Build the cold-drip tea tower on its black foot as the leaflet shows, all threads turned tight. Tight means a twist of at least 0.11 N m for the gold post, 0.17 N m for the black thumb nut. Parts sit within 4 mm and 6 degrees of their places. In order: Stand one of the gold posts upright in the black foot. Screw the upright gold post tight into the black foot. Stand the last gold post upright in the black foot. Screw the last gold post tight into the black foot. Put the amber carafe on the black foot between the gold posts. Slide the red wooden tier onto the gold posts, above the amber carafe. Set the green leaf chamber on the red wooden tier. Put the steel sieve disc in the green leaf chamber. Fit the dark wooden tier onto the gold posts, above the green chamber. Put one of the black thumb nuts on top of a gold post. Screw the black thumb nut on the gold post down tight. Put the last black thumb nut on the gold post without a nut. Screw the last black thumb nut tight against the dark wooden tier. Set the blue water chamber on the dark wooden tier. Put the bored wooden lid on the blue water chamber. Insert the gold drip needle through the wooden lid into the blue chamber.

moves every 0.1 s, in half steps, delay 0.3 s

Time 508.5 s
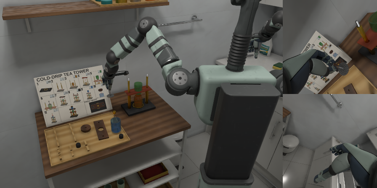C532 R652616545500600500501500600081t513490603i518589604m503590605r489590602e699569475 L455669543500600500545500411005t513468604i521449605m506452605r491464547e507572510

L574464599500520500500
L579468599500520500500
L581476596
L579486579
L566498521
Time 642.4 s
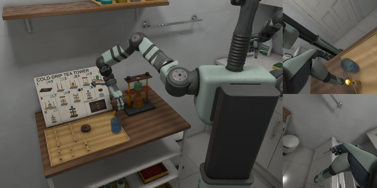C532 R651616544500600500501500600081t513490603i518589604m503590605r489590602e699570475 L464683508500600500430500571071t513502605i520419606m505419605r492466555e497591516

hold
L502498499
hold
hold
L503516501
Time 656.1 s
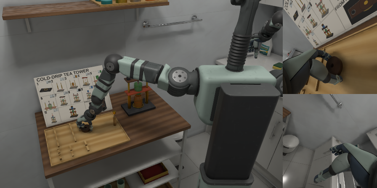C532 R651616545500600500501500600081t513490603i518589604m503590605r489590602e699569475 L420719507502600501591499460058t513497604i520426605m506425605r492466556e469607486

Lt500499500m500501500
Lt501491500i499504500m500502500r500500499
Lt501484499i499507500m500505499r500500497
Lt501480499i499509500m500508499
L502494499i499510499
L502482499t501481498i499511499m500509498r500500498
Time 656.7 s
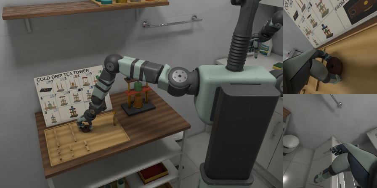C532 R652616545500600500501500600081t513490603i518589604m503590605r489590602e699569475 L420719507502600501591499460052t513494604i520429605m505430605r492466554e469607486

L505464502t501482498r500500498
L520440513r500500498
L538420526
L555410539r500500498
L570408550
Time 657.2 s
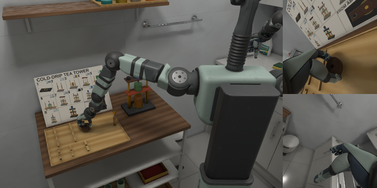C532 R651616545500600500501500600081t513490603i518589604m503590605r489590602e699569475 L422713509502600501591499459051t513493605i520430605m505430605r492466551e472600489

L575406557500504500500e563410522
L573404557500508500500r500499498
L571404556500514500500
L571404558500520500500
L571408558500522500500
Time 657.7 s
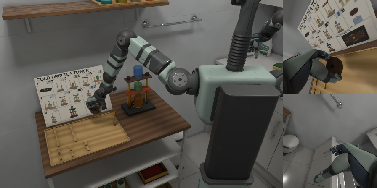C532 R652616545500600500501500600081t513490603i518589604m503590605r489590602e699570475 L438689522502600501590499457051t513493605i520430605m505430605r492466549e487577496

L571406558500522500500r500499499
L574408559500522500500
L574412559500522500500
L579416561500522500500
L582420562500522500500
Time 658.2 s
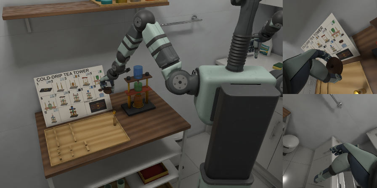C532 R652616545500600500501500600081t513490603i518589604m503590605r489590602e699570475 L454667535501600500582499442051t513493605i520430605m505430605r492465547e502562495

L588424564500522500500
L588430564500522500500
L590434565500522500500
L590440565500522500500
L579464552500518500500
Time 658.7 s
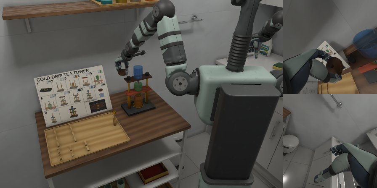C532 R652616545500600500501500600081t513490603i518589604m503590605r489590602e699570475 L478644553500600500567500426051t513493605i520430605m505430605r492464547e525550490

L563492540500514500500
L534518523500508500500
L511530508
L497522499
L496508496502500499500
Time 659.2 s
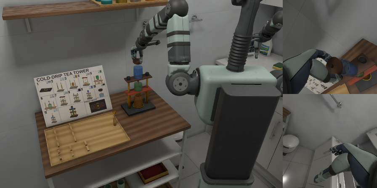C532 R652616545500600500501500600081t513490603i518589604m503590605r489590602e699570475 L496638565499600500556500417051t513493605i520430605m505430605r492464547e535550491

L498500496
hold
hold
hold
L496500497
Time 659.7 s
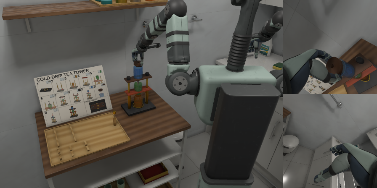C532 R652616544500600500501500600081t513490603i518589604m503590605r489590602e699570475 L496641566500600500556501417051t513493605i520430605m505430605r492464547e534550493

hold
L496500496
hold
hold
hold
L499506503500500496500
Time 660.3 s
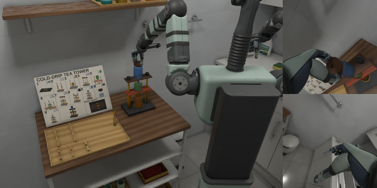C532 R652616545500600500501500600081t513490603i518589604m503590605r489590602e699570475 L495641566500600500556501417051t513493605i520430605m505430605r492464547e534551493

L496512506499500494500
L497514504
L498512501
L501514497
L501516497
L501512497
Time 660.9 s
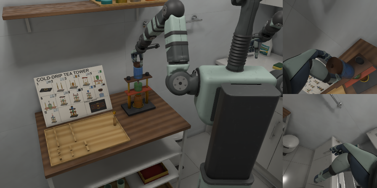C532 R652616545500600500501500600081t513490603i518589604m503590605r489590602e699570475 L495643567502600500556499417051t513493605i520430605m505430605r492464547e532552495

hold
hold
Lt500486499i499507500m500506500
Lt500495500i500502500m500502500
L499500498t500501500i500499500m500499500
hold
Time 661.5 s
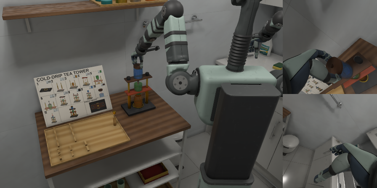C532 R652616545500600500501500600081t513490603i518589604m503590605r489590602e699570475 L495646567502600500556499417052t513494605i520429605m505429605r492464547e531553496

Li500499500m500499500
Lt500501500i500499500
Lt500503500i500497500m500497500
Lt500507500i500493500m500493500r500501502
Lt500507500i500492500m500491500r500501504
Lt500504500r500501504
Lr500501505
Li499499500r500501505
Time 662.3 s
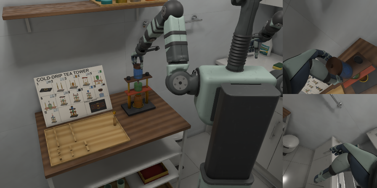C532 R652616545500600500501500600081t513490603i518589604m503590605r489590602e699570475 L495646567502600500556499417067t513501605i521422605m506422605r492465549e531553496

hold
hold
L499498498r500500501
L499496498
hold
hold
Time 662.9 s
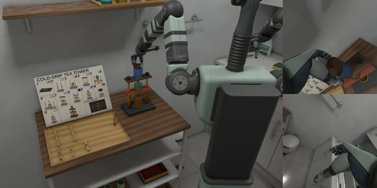C532 R652616545500600500501500600081t513490603i518589604m503590605r489590602e699570475 L495646567502600500556499417071t512503605i520419605m506419605r492466555e531553496

L498494496
L498476496
L498458496
L499464498
hold
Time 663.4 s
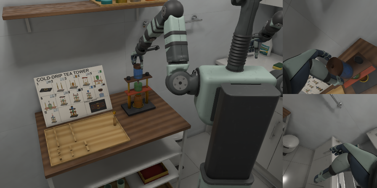C532 R652616545500600500501500600081t513490603i518589604m503590605r489590602e699570475 L495644567502600500556498417071t512503605i520419605m506419605r492466555e532552495

hold
hold
L499500498
hold
L500498496
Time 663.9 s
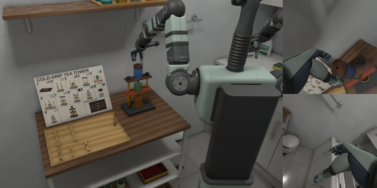C532 R652616545500600500501500600081t513490603i518589604m503590605r489590602e699570475 L495640567502600500556499417071t512503605i520419605m506419605r492466555e532551493

L500498496
hold
hold
L489492483500502500500t500499500i500502500m500502500
L476486465500506500500t500496500i500505500m500505500
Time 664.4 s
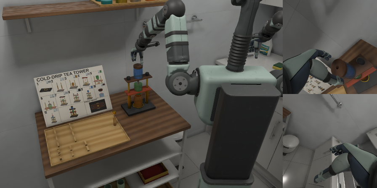C532 R652616545500600500501500600081t513490603i518589604m503590605r489590602e699570475 L495640566502600500556499417071t512503605i520419605m506419605r492466555e532551492

L451494437500512500500t500492500i500508500m500508500
L429514419501516502500t500490500i500510500m500510500e459492471
L419538418499518503500t500489500i500511500m500511500e469506504
L419556426499518503500t500490500i500511500m500511500e470522538
L427572434499518503500t500490500i500505500m500505500e447532542
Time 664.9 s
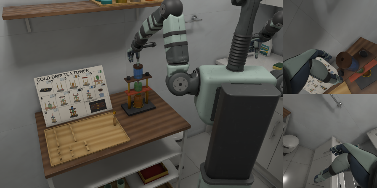C532 R652616545500600500501500600081t513490603i518589604m503590605r489590602e699570475 L488639558502600500550499414059t513497605i520425605m506425605r492466555e529549487

L436580438499516503500t500497500i500505500m500505500e420536524
L446588433498510501500t500497500e408540508
L454592425500506500500i500501500m500501500e406544500
L464590419t500492498i500504499m500504499r500500499
L473590419t500499500i500501500m500501500r500499500
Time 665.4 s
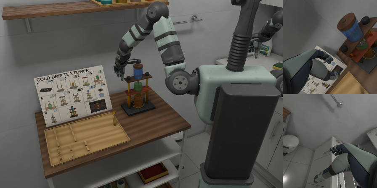C532 R652616545500600500501500600081t513490603i518589604m503590605r489590602e699570475 L468658539500600499536499407034t513485605i520438605m506438605r492466555e511556492

L482588428t500494499i500503500m500503499
L490582440498500501500t500502500i500499500m500499500r500500501
L496564464
L499544485
L501520497
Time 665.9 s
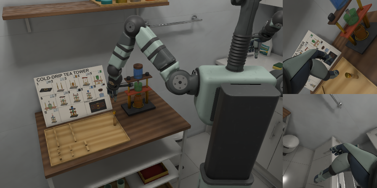C532 R652616544500600500501500600081t513490603i518589604m503590605r489590602e699570475 L462680522500600500535500406026t513479604i520441605m505441605r492466555e492566490

hold
hold
hold
hold
hold
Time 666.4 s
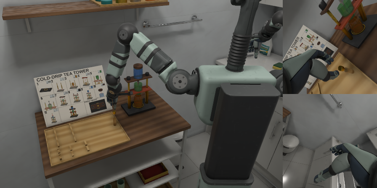C532 R652616545500600500501500600081t513490603i518589604m503590605r489590602e699569475 L462688519500600500535500406030t513482604i520439605m506439605r492466556e485574489

L502498499
L503498501
hold
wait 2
L500524496502500499500
L501548493501500497500
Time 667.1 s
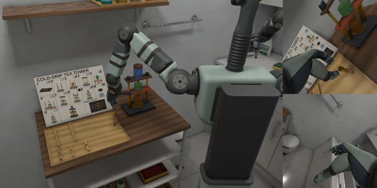C532 R652616545500600500501500600081t513490603i518589604m503590605r489590602e699569475 L462688520500600500535500406030t513482604i520439605m506439605r492466556e485574489

L499552494501500497500
L498538496
L501520497
hold
L504498498
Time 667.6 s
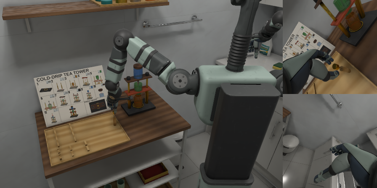C532 R651616545500600500501500600081t513490603i518589604m503590605r489590602e699569475 L462697519502600500535500406030t513482604i520439605m506439605r492466556e479582489

hold
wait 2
Lt500497500i500502500m500503500
Lt500496500i500504500m500504500
Lm500504500
Lt500497500i500504500m500504500
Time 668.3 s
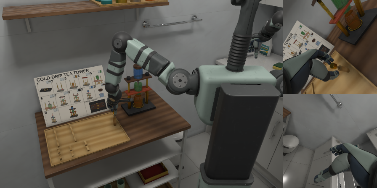C532 R652616545500600500501500600081t513490603i518589604m503590605r489590602e699569475 L462698519501600500535500406030t513482604i520439605m506439605r492466556e479583489

Lt500497500i500504500m500504500
Li500504500m500504500
Lt500497500i500504500m500504500
Lt500497500i500504500m500504500
Lt500497500i500504500m500504500
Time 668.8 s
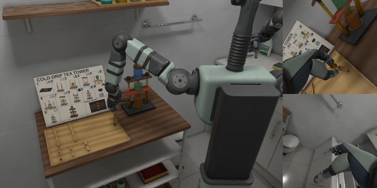C532 R652616545500600500501500600081t513490603i518589604m503590605r489590602e699569475 L462698519501600500535500406019t513477604i520446605m505446605r492466556e479583489

Lt500501500i500502500m500499500
Lt500495499i500502499m500502499r500500499
Lt501488496i499504498m499505497r500500497
Lt501486496i499505498m499507497
Lt501491497m500505498
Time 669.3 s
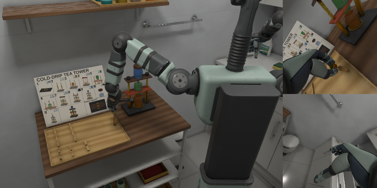C532 R652616545500600500501500600081t513490603i518589604m503590605r489590602e699569475 L462698519501600500535500406014t513476604i520449605m506449605r492466556e479583489

L502490499m500505498r500500498
L502474499t501491497r500500498
L501452497m500506498r500500498
L501434497
L504420503t500490497i499506498r500500498
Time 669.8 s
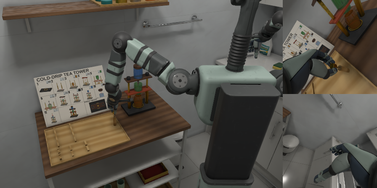C532 R652616545500600500501500600081t513490603i518589604m503590605r489590602e699569475 L462697519502600500535500406011t513473604i520449605m505450605r492466553e479583489

L504412509t500489497e562436507
L506404526500504500500r500499498e575438521
L511396548500506500500r500499498e587440522
L517392561500508500500t501488496i499506498m499506497e590444511
L525386564501508502500m499507497r500499499
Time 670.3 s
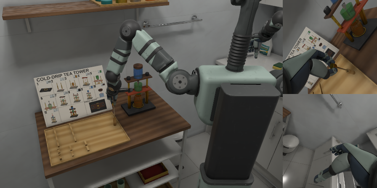C532 R652616545500600500501500600081t513490603i518589604m503590605r489590602e699569475 L462681520501600500535500406011t513473604i520450605m505450605r492466550e490569490

L532388560501508502500r500499499e593454498
L541392556501508502500t501487496i499507498e597466510
L551396557500508500500m500507497e594474509
L559402560500508500500
L562406563t501486496i498508498m500508497
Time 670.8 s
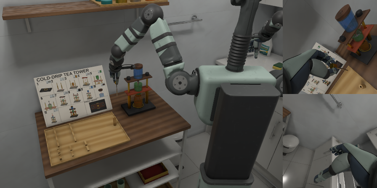C532 R652616545500600500501500600081t513490603i518589604m503590605r489590602e699569475 L467650535500600500528500404010t513473604i520450605m505450605r492464547e518553492

L562408563502502499500
L565410568502502499500
L564412571
L559430565
L548458556
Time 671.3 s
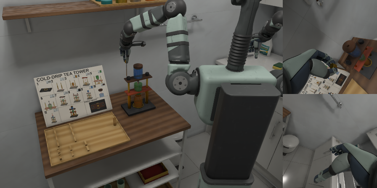C532 R652616545500600500501500600081t513490603i518589604m503590605r489590602e699569475 L482625552500600500524500403010t513473604i519450605m505450605r492464547e538549490

L533492539
L513520518
L501526502
L497516495
hold
